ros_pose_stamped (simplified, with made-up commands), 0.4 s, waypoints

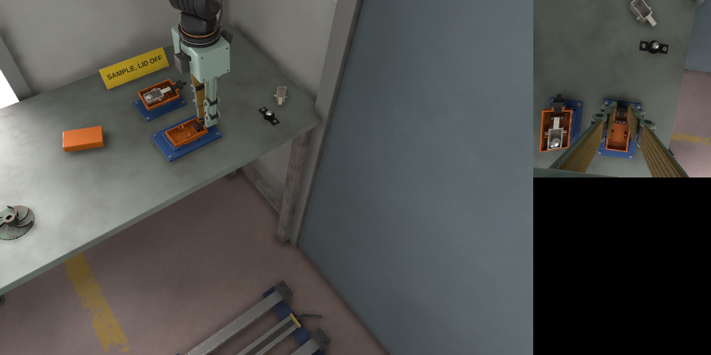R 767 420 51, 0 0 -100, 0 -100 0, 27. Camera 403 -267 835, 38 44 -81, 80 -59 6
pose: {position: {x: 0.7672, y: 0.4198, z: 0.0510}, orientation: {x: 1.000, y: -0.001, z: -0.001, w: 0.000}}
gripper: {position: 0.0274}

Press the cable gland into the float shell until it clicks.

pose: {position: {x: 0.7650, y: 0.4190, z: 0.0516}, orientation: {x: 1.000, y: -0.001, z: -0.009, w: 0.002}}
gripper: {position: 0.0318}
